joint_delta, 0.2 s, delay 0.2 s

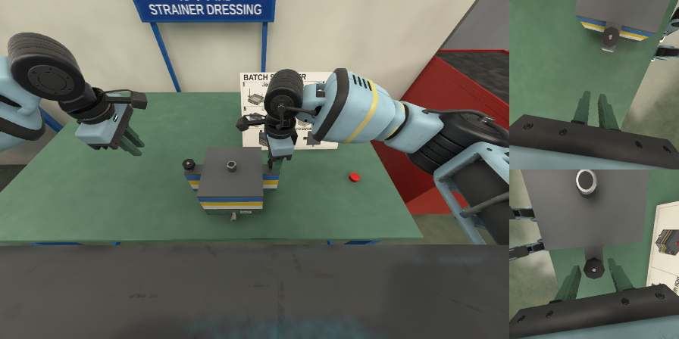R joints 100 22 -80 101 -98 97 -21, 456 -56 179, 0 1 -100, 99 14 1, 50. L joints 101 62 -70 118 85 -97 -36, 452 303 245, 15 -1 -99, -99 -1 -15, 16. Torso joints 462. Base. Head 0 54. Camera 151 0 569, 58 0 -81, 0 -100 0

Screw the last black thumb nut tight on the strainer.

R503501497500503497410500 B500500500 E500500
